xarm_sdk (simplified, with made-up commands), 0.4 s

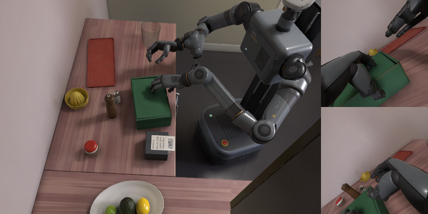R 617 -129 164, 75 60 -27, 62 -78 0, 30, tips 17 23 124, 26 70 124, 6 70 124, -15 70 121. L 612 -3 86, 31 -20 -93, -90 26 -35, 72, tips 17 -3 124, 28 -90 125, 6 -93 124, -17 -91 121. Base. Camera 925 726 1135, -22 -50 -84, -95 32 5
right.set_servo_cartesian([616.5, -128.7, 164.0, -179.0, -74.1, 37.3])
right.set_gripper_position(270)
right.move_thumb(17.0, 23.0, 123.8)
right.move_index(25.6, 69.8, 124.4)
right.move_middle(5.6, 70.2, 124.4)
right.move_ring(-14.6, 69.8, 121.3)
left.set_servo_cartesian([612.5, -2.9, 85.7, -159.2, -5.5, -108.4])
left.set_gripper_position(642)
left.move_thumb(16.6, -2.6, 123.9)
left.move_index(27.5, -89.9, 124.7)
left.move_middle(5.6, -93.1, 124.5)
left.move_ring(-16.5, -90.8, 120.8)
base.move(0.0, 0.0, 0.0)

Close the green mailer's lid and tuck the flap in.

right.set_servo_cartesian([617.3, -128.8, 163.0, -178.8, -74.1, 37.2])
right.move_thumb(17.2, 23.2, 123.8)
right.move_index(26.0, 69.7, 124.4)
right.move_middle(5.6, 70.7, 124.4)
right.move_ring(-14.8, 70.0, 121.4)
left.set_servo_cartesian([608.7, -1.2, 104.6, -160.2, -5.7, -108.3])
left.set_gripper_position(510)
left.move_thumb(16.6, -10.6, 123.9)
left.move_index(26.5, -79.9, 124.7)
left.move_middle(5.6, -83.0, 124.6)
left.move_ring(-15.5, -80.8, 120.8)
base.move(-0.1, 0.0, 0.0)
